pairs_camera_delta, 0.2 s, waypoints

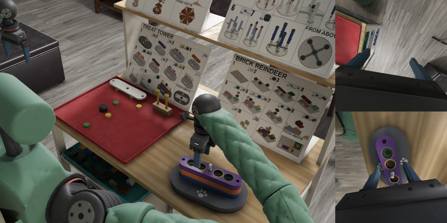R 115 155 1211, -1 79 61, 49 -53 69, 63. L -646 -240 1558, -1 79 61, -86 -32 40, 110. Camera 989, 1 -79 -61

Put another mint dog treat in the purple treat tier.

R: position x=-45 y=-23 z=+21 rotation rx=+0.0 ry=-0.1 rz=+0.1 | L: position x=+0 y=+0 z=+2 rotation rx=+0.0 ry=+0.1 rz=+0.0
